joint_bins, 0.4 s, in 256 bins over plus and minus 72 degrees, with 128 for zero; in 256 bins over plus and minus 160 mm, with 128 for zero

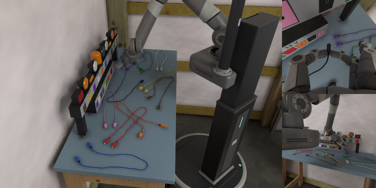R joints -18 48 30 114 89 -56 46, 587 309 946, 63 -8 -77, 8 -98 17, 6, tips 0 -17 158, 30 99 175, 0 12 160, -30 95 177. Torso joints 865. Base. Camera -620 1118 1778, 63 -50 -60, -62 -78 0

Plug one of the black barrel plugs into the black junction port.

156 138 142 141 65 132 132 0 128 128 128 128 128 128 128 128 128 128 128 128 127 128 128 128
